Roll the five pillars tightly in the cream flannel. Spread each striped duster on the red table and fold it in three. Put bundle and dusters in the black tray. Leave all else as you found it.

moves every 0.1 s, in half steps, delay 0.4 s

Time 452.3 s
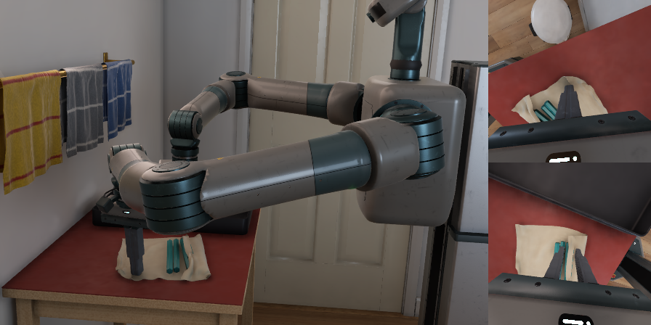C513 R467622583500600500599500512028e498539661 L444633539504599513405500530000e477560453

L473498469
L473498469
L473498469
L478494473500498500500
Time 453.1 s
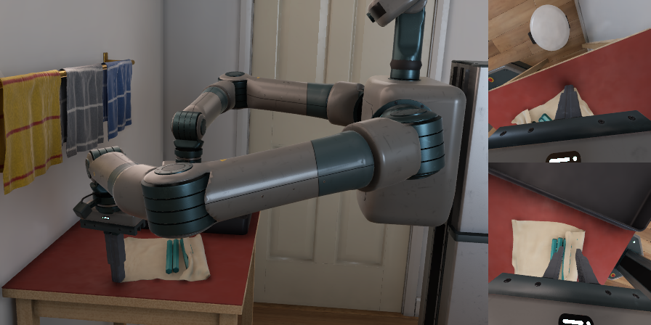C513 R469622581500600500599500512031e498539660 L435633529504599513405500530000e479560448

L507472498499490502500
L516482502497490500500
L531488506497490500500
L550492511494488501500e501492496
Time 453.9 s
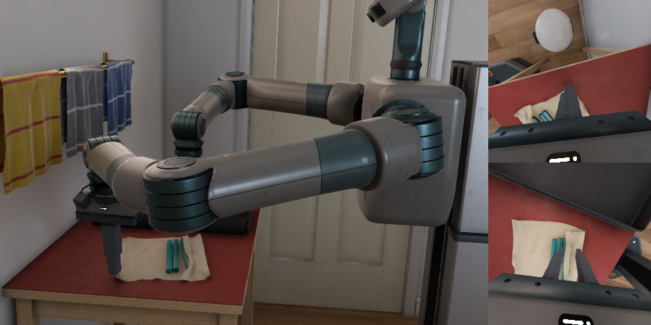C513 R469622581500600500599500512031e498539660 L436626526503599513402500520000e480557445

L576492516493482499500
L576492516493480499500
L579492516493480499500
L577492514493480499500
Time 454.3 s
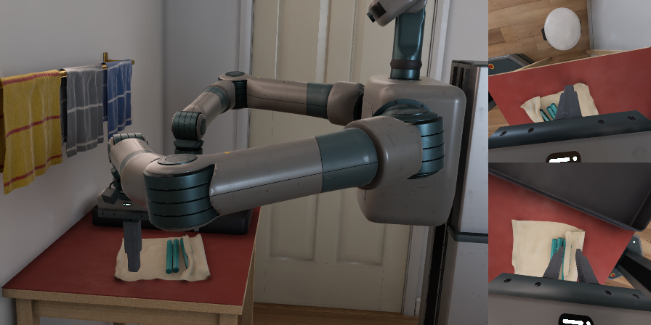C513 R469622581500600500599500512031e498539660 L447625528501600509401500511000e480555444

L579494516491482498500
L578496517491484498500e488494526
L577500519493486499500
L571508519496490499500
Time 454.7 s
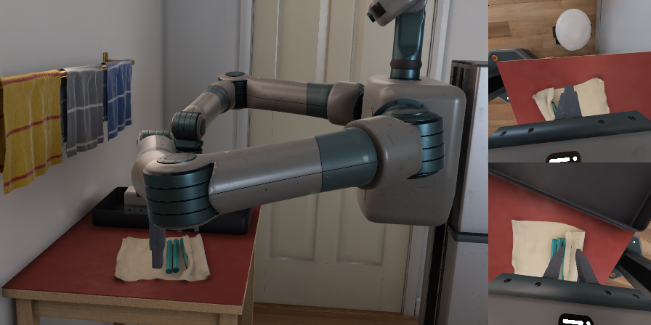C513 R469622582500600500599500512031e498539660 L461624531500600505400500498000e479555445

L564518519
L547526514
L529528508
hold
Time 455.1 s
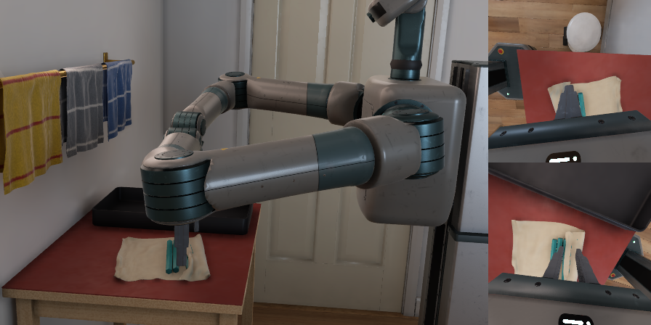C513 R469622582500600500599500512031e498539660 L472624533500600501401500490000e478554449

L506510502
hold
hold
hold
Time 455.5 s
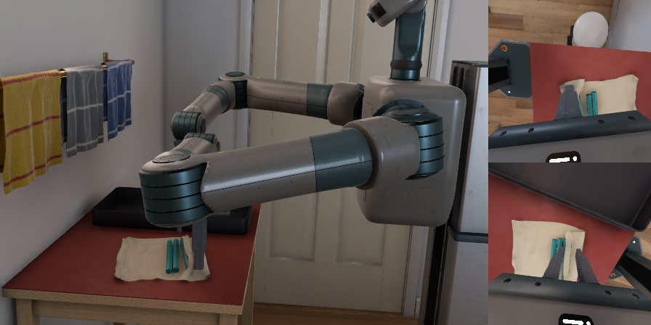C513 R469622582500600500599500512031e498539660 L480627536500600500401500487000e477557452

L501502498
L501506498
L501510498
L502514501
L501512506
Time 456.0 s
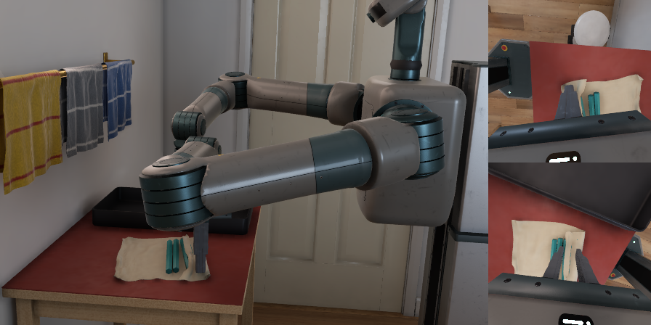C513 R469622582500600500599500512031e498539660 L480629536500600500401500487000e477558452

L501508511
L501504516
L499500517
L501500516
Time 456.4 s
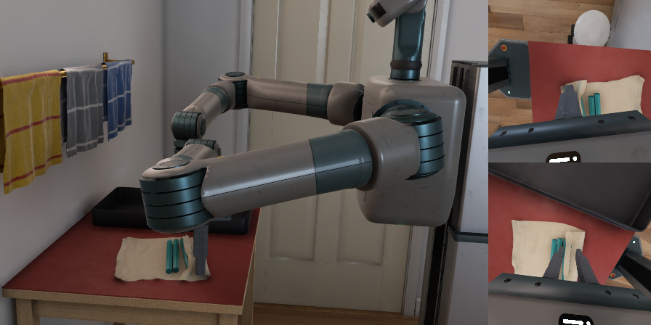C513 R469622582500600500599500512031e498539660 L480631536500600500401500487000e478559452

L500498513
L502492504
L501482498500500500510
L501470496500500500507
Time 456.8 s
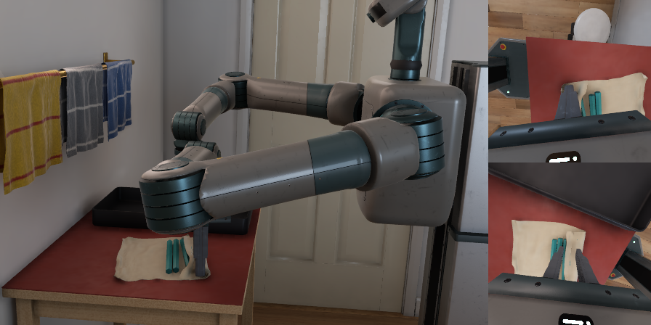C513 R469622582500600500599500512031e498539660 L480632539500600500401500487000e477560455

L499460502500500500507
L495462514
L491470528500500500510
L486478537
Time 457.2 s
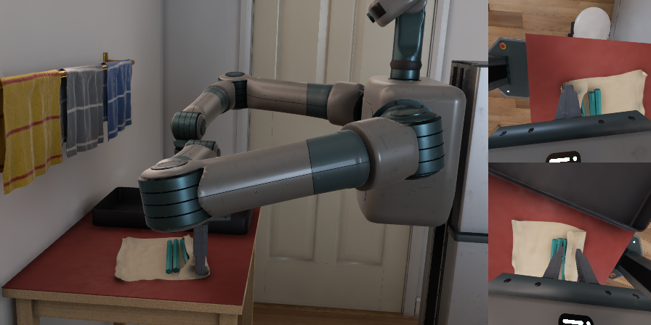C513 R469622582500600500599500512031e498539660 L480631539500600500401500487006e476560455

L484482541500500500504
L486484537
L491488528
L495492516
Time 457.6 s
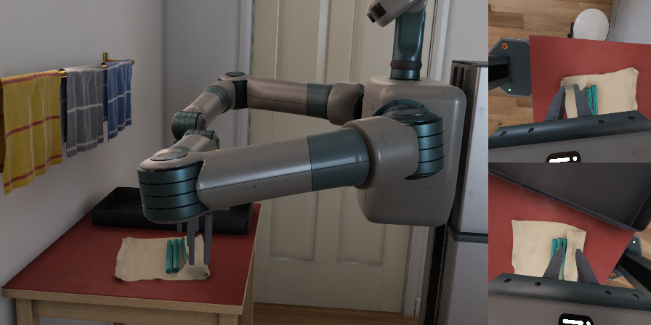C513 R469622582500600500599500512031e498539660 L479625541501600500401500487022e475557457

hold
hold
hold
R503504500 L499502502
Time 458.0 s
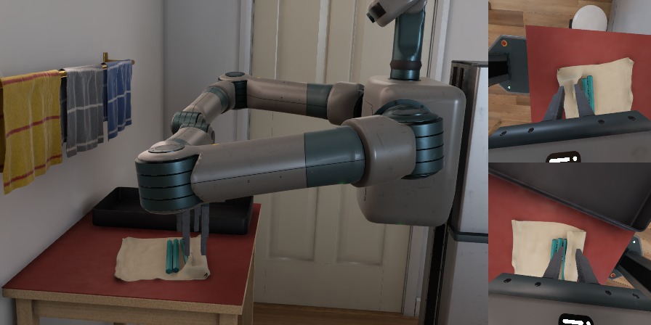C513 R469622582500600500599500512031e498539660 L476623548501600500401501487026e473555464

R501510498500500500497 L495508504500500503500
R502518497 L490516503
R502522497 L488520503
R502526497 L490524503
R502528497 L493524502
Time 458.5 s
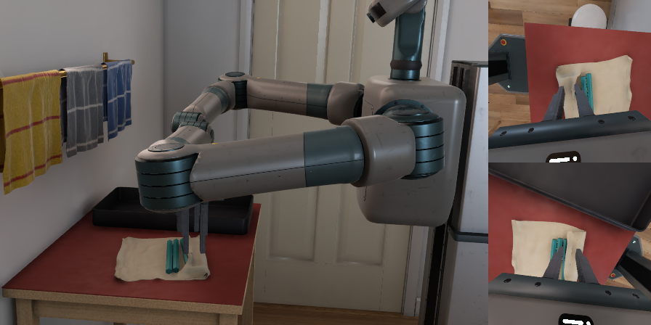C513 R469622582500600500599500512031e498539660 L476623548501600500401501487026e473555464

R502524497 L499522502
R501516498 L502518501
R500508500
hold
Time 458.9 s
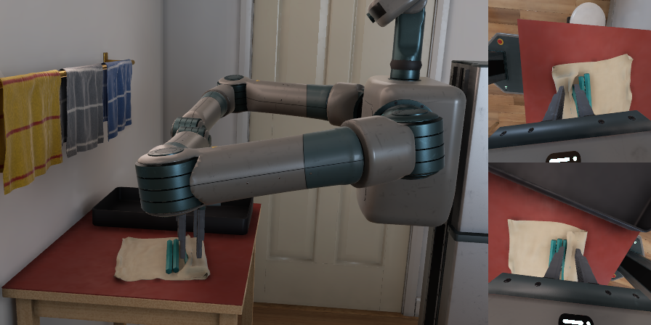C513 R469626581500600500599500512028e498542660 L474627549500600500401500487026e473557464

R503500500
hold
hold
R502498501500500500494 L500498500502500501496
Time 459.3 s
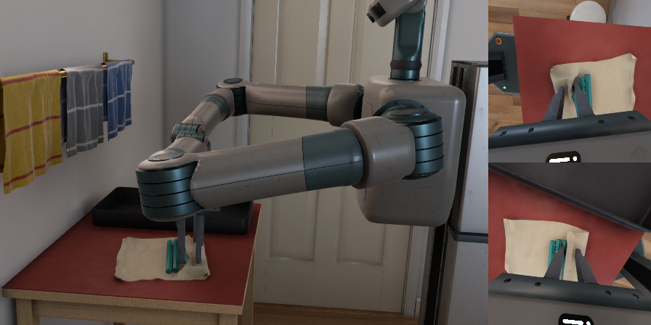C513 R469629581500600500599500512028e497544659 L474630549500600500401500487026e474559465

R500498500
hold
hold
hold
R503498500500500500494 L501498498500500500494
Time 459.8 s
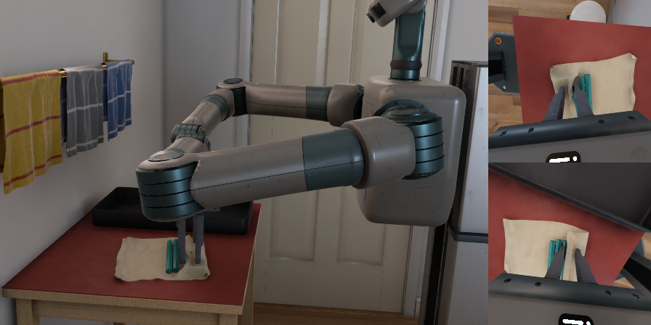C513 R469629581500600500599500512022e497544659 L474629549499600500401499487022e474559464

hold
R500498500
hold
R500498500500500500495 L500498500500500500495
hold
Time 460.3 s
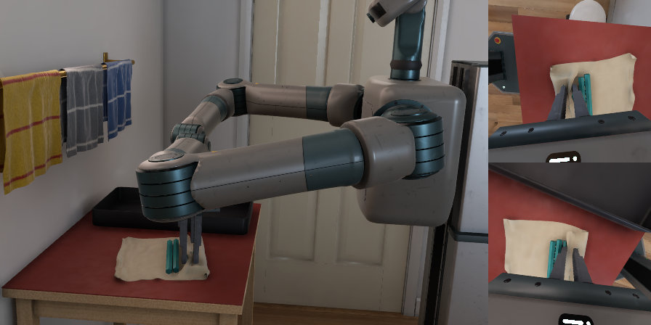C513 R469629581500600500599500512016e497544659 L473629549499600501401499487016e474559464

hold
hold
R501500498500500500497 L501500498500500500497
hold
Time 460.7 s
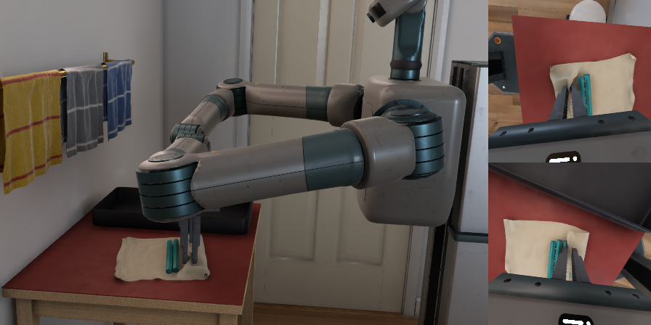C513 R469629581501600500599499512011e497544659 L473629549499600501401499487011e474559464

hold
R500498500 L500498500
L500498500500500500495
hold
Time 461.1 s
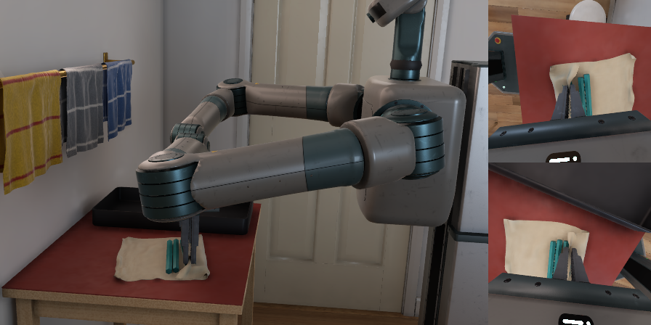C513 R469629581501600500599499512008e497544659 L473629549499600501401500487006e474559464

hold
hold
hold
hold
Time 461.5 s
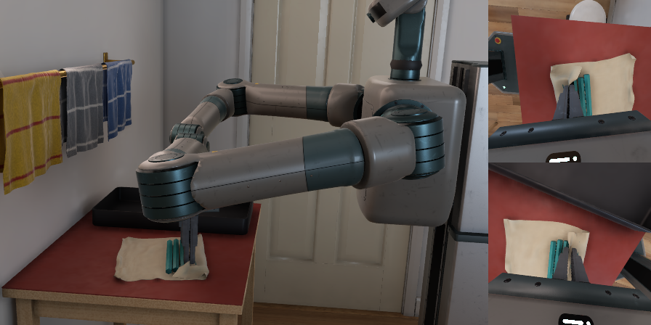C513 R469629581501600500599499512008e497544659 L473630549500600501401500487002e474559464

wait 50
R500494500 L501496498
R500492500 L500492497
R496488499500500503500 L497486498
R494486498 L494484498498502499500
R490486497 L490486497
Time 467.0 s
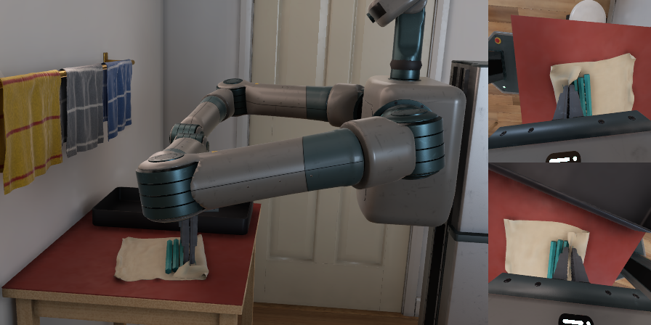C513 R469629581501600500599499512008e497544659 L473629549500600501401500487002e474559464

R487488497 L487490497
R482492497 L484492498
R481494498 L482494497
R481496498 L481496498
